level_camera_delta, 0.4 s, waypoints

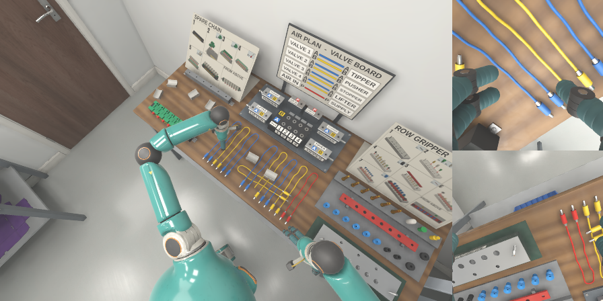R 206 817 -49, 0 100 0, -51 0 86, 126, tips 0 -75 146, 12 74 147, -12 74 147. L -68 946 417, -2 100 0, 7 1 -100, 53, tips 0 35 145, 12 -34 147, -12 -34 147. Base. Camera 1905, -5 93 36, 100 6 0

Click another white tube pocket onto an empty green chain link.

R500500500 L605519455499551499501t500501500i500500500m500500500 B500500500
